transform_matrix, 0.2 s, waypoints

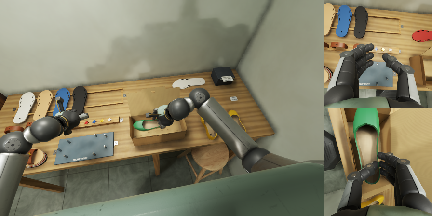R 500 -63 965, 38 26 -89, 92 -1 39, 0, tips 0 -7 144, 23 7 146, 0 8 146, -23 7 146. L 552 304 1019, 67 -2 -75, -2 -100 1, 20, tips 0 20 145, 23 -18 147, 0 -18 147, -23 -18 147. Base. Head -10 56. Camera 123 -12 1630, 55 -10 -83, -17 -99 0
right matrix: -0.092 0.921 0.378 0.500 0.964 -0.013 0.265 -0.063 0.249 0.388 -0.887 0.965; gripper: 0.000; thumb: 0.000 -0.007 0.144; index: 0.023 0.007 0.146; middle: 0.000 0.008 0.146; ring: -0.023 0.007 0.146
left matrix: 0.746 -0.021 0.666 0.552 -0.012 -1.000 -0.018 0.304 0.666 0.006 -0.746 1.019; gripper: 0.020; thumb: 0.000 0.020 0.145; index: 0.023 -0.018 0.147; middle: 0.000 -0.018 0.147; ring: -0.023 -0.018 0.147
base: 0.000 0.000 0.000
head: -0.173 0.976

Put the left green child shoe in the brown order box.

right matrix: -0.067 0.955 0.290 0.501 0.962 -0.015 0.271 -0.060 0.263 0.297 -0.918 0.956; thumb: 0.000 0.012 0.133; index: 0.023 -0.004 0.141; middle: 0.000 -0.004 0.140; ring: -0.023 -0.004 0.142
left matrix: 0.746 -0.021 0.666 0.552 -0.012 -1.000 -0.018 0.304 0.666 0.005 -0.746 1.019; thumb: 0.000 0.020 0.144
